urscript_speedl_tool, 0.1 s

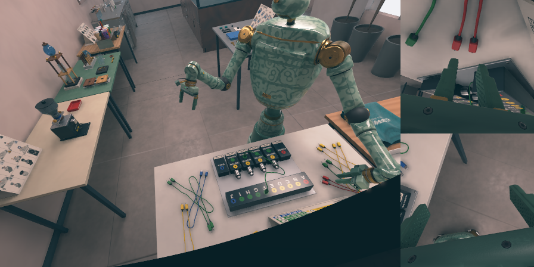R -170 677 882, -30 91 -29, -70 0 72, 110. L 599 913 446, -47 81 36, -59 1 -80, 26. Base. Camera 985, -9 73 68, 99 13 0

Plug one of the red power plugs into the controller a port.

speedl(in_tool([0.000, 0.000, 0.000, 0.00, 0.00, 0.00]), a=5) # right
rq_move(0) # right
speedl(in_tool([0.029, -0.005, 0.047, 0.14, -0.03, 0.17]), a=5) # left
rq_move(195) # left
set_base([0.000, 0.000, 0.00])
